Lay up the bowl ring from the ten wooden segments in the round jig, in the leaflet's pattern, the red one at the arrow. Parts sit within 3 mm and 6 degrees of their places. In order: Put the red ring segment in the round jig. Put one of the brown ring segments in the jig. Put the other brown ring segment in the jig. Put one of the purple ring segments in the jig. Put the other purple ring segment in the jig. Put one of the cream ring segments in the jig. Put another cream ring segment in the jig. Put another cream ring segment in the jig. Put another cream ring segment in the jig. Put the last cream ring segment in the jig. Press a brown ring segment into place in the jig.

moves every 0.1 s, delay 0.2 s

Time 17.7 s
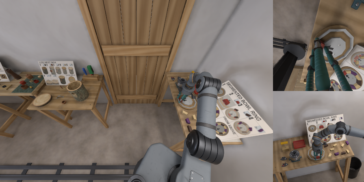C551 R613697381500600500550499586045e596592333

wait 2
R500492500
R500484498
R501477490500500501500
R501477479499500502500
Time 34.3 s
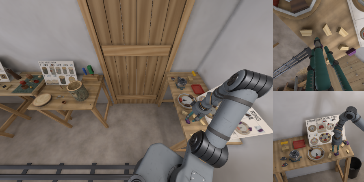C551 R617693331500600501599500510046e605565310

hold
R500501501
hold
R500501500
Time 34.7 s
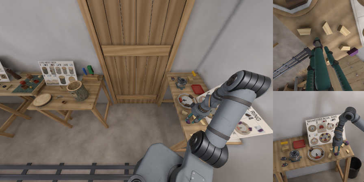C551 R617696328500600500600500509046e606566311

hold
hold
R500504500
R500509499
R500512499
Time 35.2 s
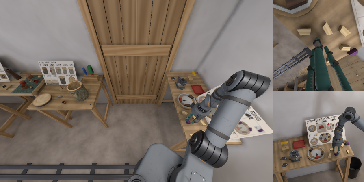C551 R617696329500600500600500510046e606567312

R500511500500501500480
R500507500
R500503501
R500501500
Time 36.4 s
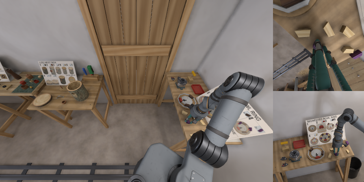C551 R617701329500600500600500509033e608571314

hold
R500494500
R501485501
R503472504500502500500
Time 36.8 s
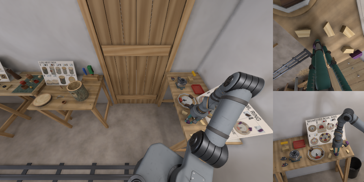C551 R617701328500600500600500509032e608571314

R507464509500505500500
R515471522500511500500
R523486534499517501500
R530496546499522501500
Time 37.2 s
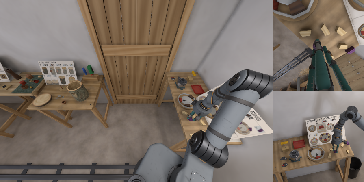C551 R619689332500600501600499504032e604563309

R534500551500525500500
R535501551501526499500
R534502550502525498500
R530505545502521498500
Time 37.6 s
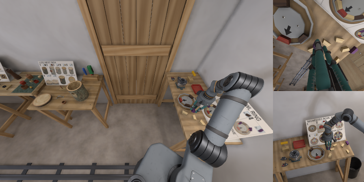C551 R632687350499600498596501470032e608571314

R525509538502518499500
R517510525502512499500
R509510513502506499500
R504507506501502499500
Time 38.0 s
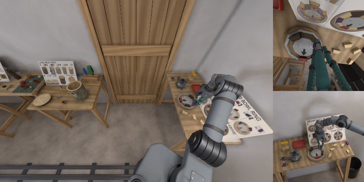C551 R643690368499600499582500443032e613590323

R501504502
R500502501
R500502500
hold
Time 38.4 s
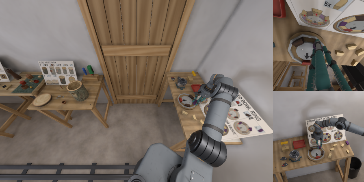C551 R645692370500600500581500441032e614597325

hold
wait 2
R500503500
R500507501500501500500
R500508501
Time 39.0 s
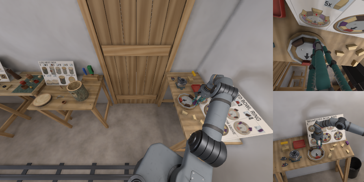C551 R645693370500600500581500441032e614597325

R500508501
R500506500
R500505500
hold
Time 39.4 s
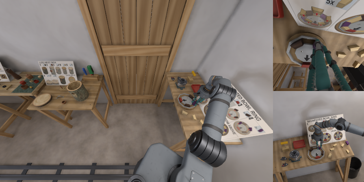C551 R645696370500600499580500440032e615599325

R500501500
hold
hold
R500500500500500500514
hold
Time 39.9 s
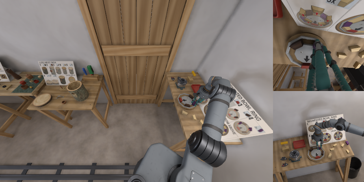C551 R645697370500600500580500440032e615600325

hold
hold
hold
hold
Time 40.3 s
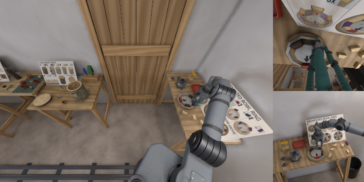C551 R645697370500600500580500440047e615600325

R500492499
R500484498
R500478490501499500500
R500478480501498500500
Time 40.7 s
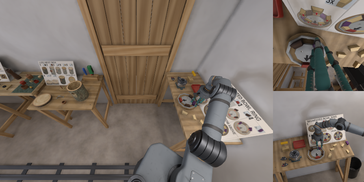C551 R645695370500600500580500440046e615599325

R501485464502498501500
R501494450502497501500
R501499440503496501500
R499501437503495501500
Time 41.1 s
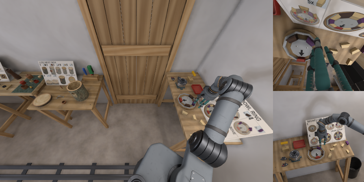C551 R646688359500600503582502442046e615584319

R499501435502495501500
R499501435502495501500
R500501435502495501500
R500501435502496501500
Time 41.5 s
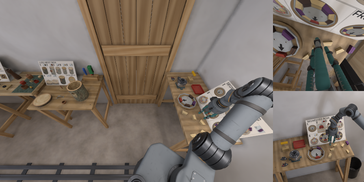C551 R645687333500600508586505449046e618569303

R500501436502496501500e513488460
R499503438502495500500
R498508446502495500500
R499513455502496500500
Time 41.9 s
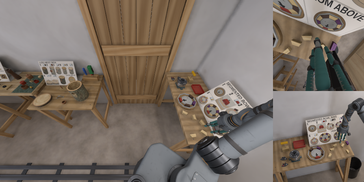C551 R646687305499599513589507454046e624561286

R500516471
R499515486
R498510496
R499506499
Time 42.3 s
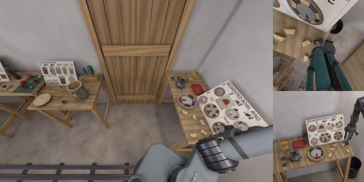C551 R645692289499599517591508458046e629562273

hold
R500502500
hold
hold
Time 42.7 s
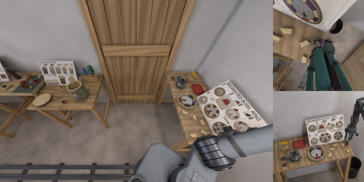C551 R645694288499599516591508459046e631565273

hold
R500501501500499500500
R499502502
R499505503
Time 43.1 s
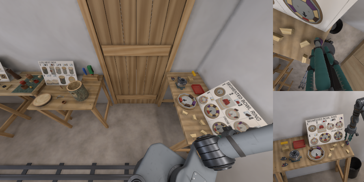C551 R645695288499599516591508459046e631565273

R499508502
R500509502
R500509501500500500480
R500506501
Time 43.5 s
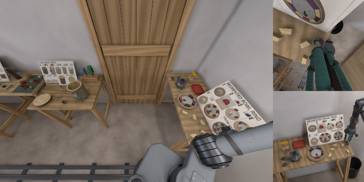C551 R645697289499599516591508459046e631567274

R500503501
hold
hold
hold
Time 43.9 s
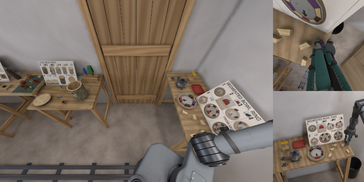C551 R645700290498599516591508459035e632569275

hold
R500500500500500500490
hold
hold
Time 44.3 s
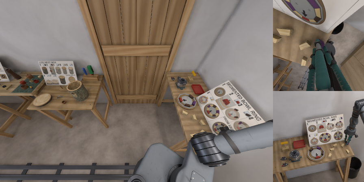C551 R645700290499599516591508459033e632569275

R500493500
R500484502
R499471506
R497463514501499501500
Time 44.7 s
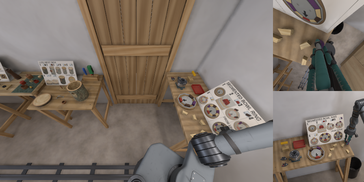C551 R645697290499599515591507459032e631568275

R494471528501498501500
R491486543501497501500
R490496557501497501500
R488499564501497501500
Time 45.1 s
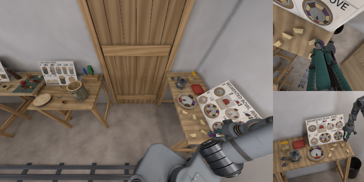C551 R643685299498599516592508461032e625558277

R488499566502496500500
R488498565502496500500
R488498566502497500500
R489499566502497500500
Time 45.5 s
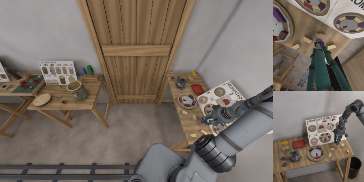C551 R638685325496599516594509466032e619561292

R488500565503497500500
R488500564503497500500
R488499564503496500500
R488499566502496499500
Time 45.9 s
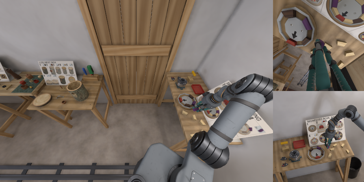C551 R634685349495598517595510470032e613567307

R489500566502497499500
R489502563503497500500
R491505555503497500500
R492508545503497500500
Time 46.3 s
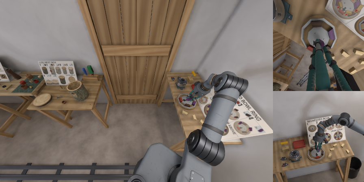C551 R629685377494598518596510475032e607580321

R496509531
R499510517
R501507507
R501504502
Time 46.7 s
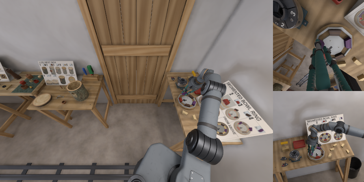C551 R625688396493598519597511479032e605598331

hold
R500502500
hold
hold
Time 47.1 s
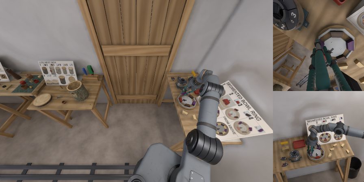C551 R625690398493598521597511479032e605602332

hold
R500501498500499500500
R499502497500498499500
R499505498500498499500
R499506499
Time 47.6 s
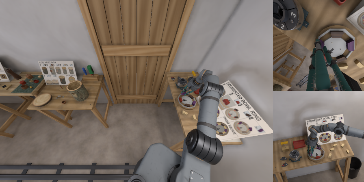C551 R625690397493598521597511480032e605601332

R500508500
R500508500
R501507500
R500504500
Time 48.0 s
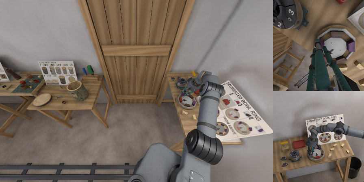C551 R625693397494598520598510481032e605601332

R500502500
hold
hold
R500500500500499500519
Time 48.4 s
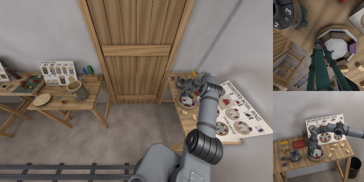C551 R625695397494598521598510481032e605603332

hold
hold
hold
hold
hold
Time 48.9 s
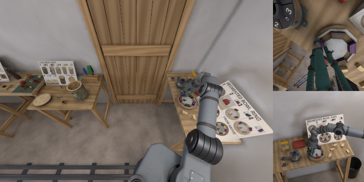C551 R625695397494598521598510482042e605603332

hold
hold
R500492499
R500484497
R502480489499500500500
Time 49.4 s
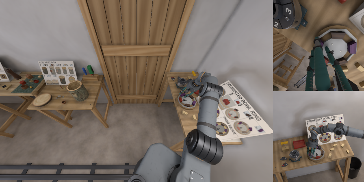C551 R625695397493598520598510482051e605603332

R504482476497499499497
R507489459496497498500
R509496444495496498500
R510500435493496498500
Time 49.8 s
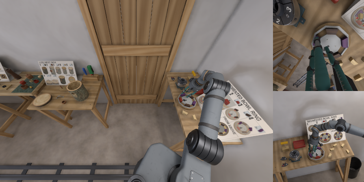C551 R626687390495598519598508483049e605593329

R510501431492496498500
R509502431492496498500
R509503433492496498500
R509508439492496498500
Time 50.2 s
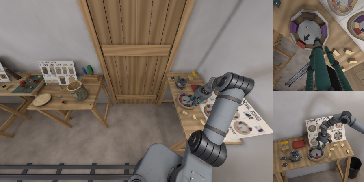C551 R630687362497599510599504489048e608576319

R508514450494497499500
R505518468495498499500
R503518484
R500513494
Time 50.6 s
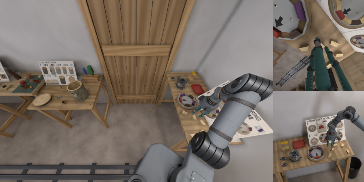C551 R634691339499600502600501493048e612569310

R500508498
hold
R500502500
hold
